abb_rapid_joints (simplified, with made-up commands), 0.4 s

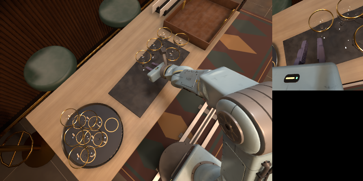R joints 18 29 -16 120 127 41 22, 593 -248 151, 85 -15 -51, -17 -98 -1, 27. Torso joints 493. Base. Camera 393 73 731, 28 -25 -93, -76 -65 -5
MoveAbsJ [18.0,29.2,-16.2,119.7,126.7,41.2,21.9], v10, fine, tool0;
g_MoveTo 27.0;
Set_torso [493.3];
Set_base [0.0,0.0,0.0];

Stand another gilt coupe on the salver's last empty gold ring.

MoveAbsJ [18.6,29.9,-16.2,119.0,126.2,41.6,22.0], v20, fine, tool0;
